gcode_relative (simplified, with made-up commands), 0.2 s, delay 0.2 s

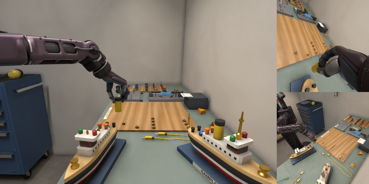R 378 -521 172, 2 0 -100, 91 -42 2, 18, tips 13 25 104, 20 54 105, 5 56 105, -9 35 47, -18 35 43. Base. Camera -40 -937 357, 77 58 -26, 60 -80 -1

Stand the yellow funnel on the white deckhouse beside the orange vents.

G91 G1 X-26.3 Y-9.5 Z4.0 A0.2 B0.2 C-8.2 S2.7
